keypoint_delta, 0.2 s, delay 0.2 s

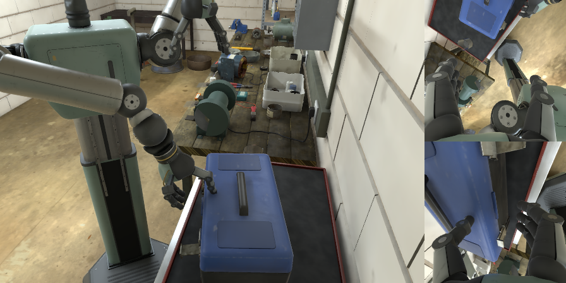R -45 556 622, 41 91 8, -91 41 8, 78, tips 0 -49 145, 23 47 147, 0 47 147, -23 47 147. L -36 232 844, -1 100 0, -93 0 -37, 126, tips 0 76 145, 23 -74 147, 0 -74 147, -23 -74 147. Camera 1687, 0 53 85, 100 0 0

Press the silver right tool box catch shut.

R504488500478512509503494505t500515500i500500499m500500500r500500500 L500500500501500499501500499
